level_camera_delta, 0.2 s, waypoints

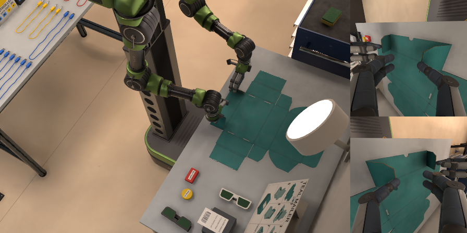R 21 1732 1003, 33 77 54, 40 -64 66, 47, tips 0 -27 144, 12 38 147, -12 38 147. L 98 1732 1132, -33 77 -55, 40 64 66, 47, tips 0 27 144, 12 -38 147, -12 -38 147. Base. Camera 1832, -10 86 49, 99 12 0

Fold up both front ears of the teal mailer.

R507522513515500491514t500485502i500500500m500500500 L492522488485500509514t500515502i500500500m500500500 B500500500
